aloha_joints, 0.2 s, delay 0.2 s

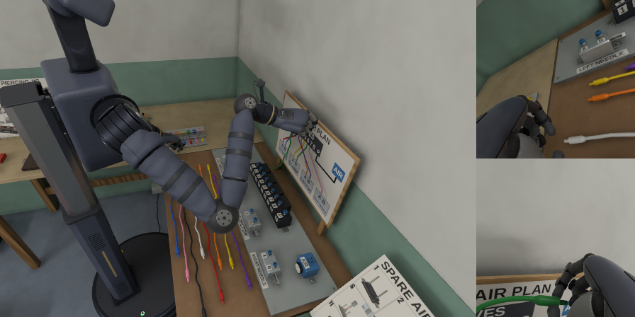R joints 31 47 -7 126 4 -96 73, 559 -410 413, 62 -10 -77, 45 -76 46, 1, tips 18 34 107, 20 55 108, 6 45 62, -10 44 55, -22 42 50. L joints -21 20 -37 136 -26 -78 46, 318 118 76, 7 -1 -100, -99 -8 -7, 11, tips 18 -29 107, 17 -65 108, 7 -44 74, -10 -40 66, -21 -39 60. Torso joints 785. Base. Camera -30 -820 843, 48 61 -63, 81 -59 4
[-0.360, 0.353, -0.642, 2.381, -0.449, -1.365, 0.795, 0.11, 0.018, -0.029, 0.107, 0.017, -0.065, 0.108, 0.007, -0.044, 0.074, -0.010, -0.040, 0.066, -0.021, -0.039, 0.060, 0.535, 0.821, -0.125, 2.201, 0.075, -1.673, 1.273, 0.01, 0.018, 0.034, 0.107, 0.020, 0.055, 0.108, 0.006, 0.045, 0.062, -0.010, 0.044, 0.055, -0.022, 0.042, 0.050, 0.785, 0.000, 0.000, 0.000]

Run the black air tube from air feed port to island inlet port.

[-0.360, 0.354, -0.641, 2.381, -0.448, -1.365, 0.796, 0.11, 0.018, -0.029, 0.106, 0.017, -0.065, 0.108, 0.007, -0.044, 0.073, -0.010, -0.040, 0.066, -0.021, -0.039, 0.060, 0.802, 0.636, -0.416, 2.176, -0.176, -1.786, 1.297, 0.00, 0.019, 0.043, 0.102, 0.021, 0.046, 0.102, 0.006, 0.045, 0.062, -0.010, 0.043, 0.056, -0.022, 0.042, 0.051, 0.785, 0.000, 0.000, 0.000]
